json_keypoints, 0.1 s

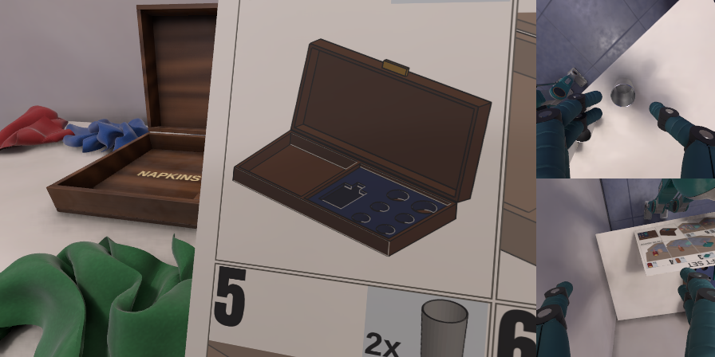R 310 -393 476, 0 0 -100, 0 100 0, 126, tips 0 -75 146, 12 74 147, -12 74 147. L 159 605 91, 0 0 -100, 61 79 0, 57, tips 0 38 145, 12 -36 146, -12 -37 146. Base. Head 17 29. Camera 195 27 204, 84 26 -48, 30 -96 0
{"right": {"points": [309.9, -393.3, 595.7, 310.1, -466.4, 475.7, 310.2, -320.3, 475.6], "thumb": [0.0, -74.9, 145.6], "index": [11.5, 73.6, 146.7], "middle": [-11.5, 73.6, 146.7]}, "left": {"points": [159.6, 605.2, 210.5, 182.7, 635.7, 90.4, 135.4, 574.7, 90.7], "thumb": [0.0, 37.9, 145.3], "index": [11.5, -36.2, 146.2], "middle": [-11.5, -36.7, 146.3]}, "base": [0.0, 0.0, 0.000], "head": [0.301, 0.498]}

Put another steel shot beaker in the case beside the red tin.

{"right": {"points": [310.1, -393.2, 595.6, 310.2, -466.4, 475.7, 310.4, -320.3, 475.5]}, "left": {"points": [158.7, 604.9, 205.5, 182.0, 635.7, 85.4, 134.3, 574.1, 85.7], "thumb": [0.0, 37.7, 145.3], "index": [11.5, -36.6, 146.3], "middle": [-11.5, -36.5, 146.3]}, "head": [0.299, 0.497]}
